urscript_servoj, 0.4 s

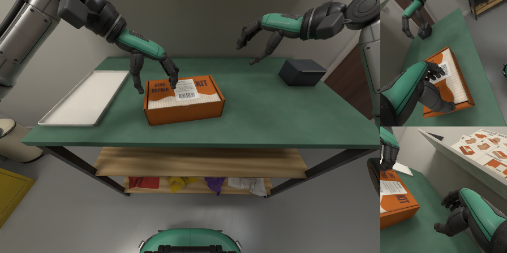R joints 68 43 -19 97 80 -66 -17, 652 -181 987, 35 36 -86, 61 61 50, 48, tips 15 16 125, 21 79 126, 4 79 126, -13 78 122, -27 82 110. L joints 90 42 -48 100 96 -87 -16, 533 93 943, -5 -1 -100, -31 95 0, 75, tips 15 -2 124, 21 -91 125, 4 -92 126, -13 -92 122, -27 -92 108. Torso joints 122. Base. Head 0 33. Camera 216 -1 1146, 64 0 -77, 0 -100 0
servoj([1.1894, 0.7441, -0.3367, 1.6927, 1.4006, -1.1472, -0.2911]) # right
rq_move(127) # right
set_thumb([0.015, 0.016, 0.125]) # right
set_index([0.021, 0.079, 0.126]) # right
set_middle([0.004, 0.079, 0.126]) # right
set_ring([-0.013, 0.078, 0.122]) # right
set_little([-0.027, 0.082, 0.110]) # right
servoj([1.5655, 0.7294, -0.8382, 1.7390, 1.6699, -1.5217, -0.2875]) # left
rq_move(57) # left
set_thumb([0.015, -0.002, 0.124]) # left
set_index([0.021, -0.091, 0.125]) # left
set_middle([0.004, -0.092, 0.126]) # left
set_ring([-0.013, -0.092, 0.122]) # left
set_little([-0.027, -0.092, 0.108]) # left
set_torso([0.122])
set_base([0.000, 0.000, 0.0000])
set_head([0.0004, 0.5743])

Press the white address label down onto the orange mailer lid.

servoj([1.1884, 0.7437, -0.3376, 1.6926, 1.3996, -1.1466, -0.2910]) # right
rq_move(96) # right
set_thumb([0.015, 0.009, 0.125]) # right
set_index([0.021, 0.084, 0.125]) # right
set_middle([0.004, 0.084, 0.126]) # right
set_ring([-0.013, 0.085, 0.122]) # right
set_little([-0.027, 0.086, 0.110]) # right
servoj([1.5133, 0.9916, -0.6895, 1.8189, 1.7710, -1.5150, -0.3107]) # left
set_middle([0.004, -0.093, 0.126]) # left
set_little([-0.027, -0.094, 0.107]) # left
set_base([0.000, 0.000, -0.0004])
